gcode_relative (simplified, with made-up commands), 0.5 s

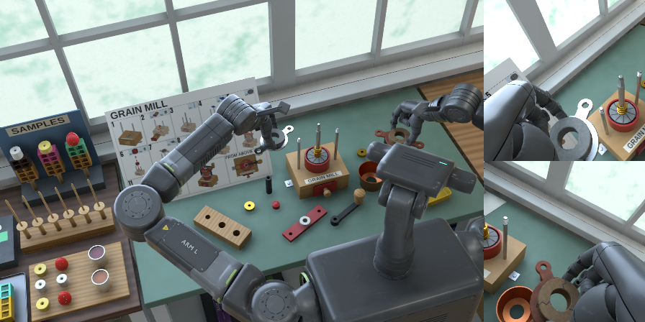R 472 -257 197, -2 30 -95, 100 9 1, 34, tips 15 13 124, 15 78 125, 6 45 63, -10 43 56, -22 42 51. L 526 71 252, -11 -28 -95, -94 34 0, 33, tips 15 -13 124, 16 -79 125, 6 -45 62, -10 -42 56, -22 -42 51. Base. Camera -461 348 1387, 63 -12 -77, -27 -96 -7

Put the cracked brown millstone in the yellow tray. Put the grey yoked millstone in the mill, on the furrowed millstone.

T1 G91 G1 X-25.9 Y-62.5 Z-92.2 A0.1 B0.1 C-19.9 S18.6
T2 G91 G1 X19.9 Y-104.5 Z18.2 A-0.1 B-0.2 C-18.9 S18.0
